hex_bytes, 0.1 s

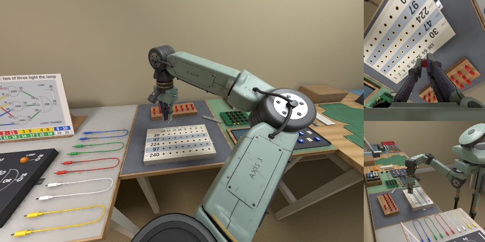R -63 341 441, 0 100 1, -81 0 58, 9. Base. Head -8 40. Camera 461, 0 64 77, 100 0 0

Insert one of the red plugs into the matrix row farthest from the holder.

8826F180D800800800FF5800800800800800
